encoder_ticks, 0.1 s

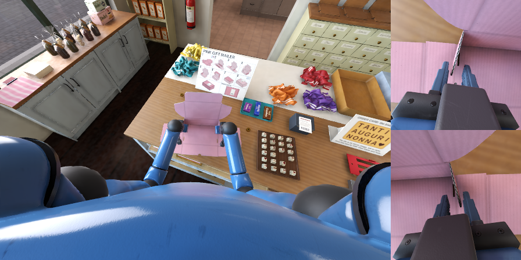R joints -12 0 101 -2 -74 5, 534 -130 53, 46 6 -88, 12 -99 0, 30. L joints -14 0 102 -4 -74 8, 531 122 52, 47 -5 -88, -10 -100 0, 30. Torso joints 680. Base. Camera 95 5 827, 48 3 -88, 7 -100 0
1915,2052,3203,2024,1206,2104,30,1894,2049,3204,2004,1207,2141,30,680,0,0,2048

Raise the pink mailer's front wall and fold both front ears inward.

1915,2052,3203,2024,1206,2104,30,1894,2049,3204,2004,1209,2141,30,680,0,0,2048
